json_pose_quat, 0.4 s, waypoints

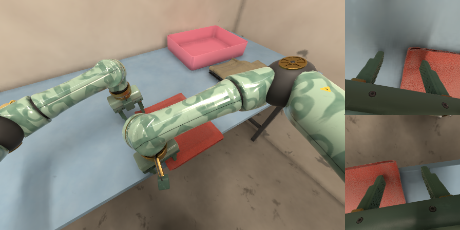R 356 28 32, 9 -13 -99, -51 84 -15, 65. L 563 158 31, 6 -12 -99, 51 -85 13, 65. Base. Head 0 50. Camera 179 0 485, 64 0 -77, 0 -100 0
{"right": {"position": [0.356, 0.028, 0.032], "rotation": [0.024, -0.270, 0.960, -0.073], "gripper": 0.065}, "left": {"position": [0.563, 0.158, 0.031], "rotation": [0.065, 0.961, 0.267, 0.014], "gripper": 0.065}, "base": [0.000, 0.000, 0.000], "head": [-0.002, 0.872]}

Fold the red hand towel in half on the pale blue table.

{"right": {"position": [0.358, 0.022, 0.093], "rotation": [0.030, -0.325, 0.941, -0.088]}, "left": {"position": [0.551, 0.170, 0.092], "rotation": [0.075, 0.943, 0.323, 0.032]}}
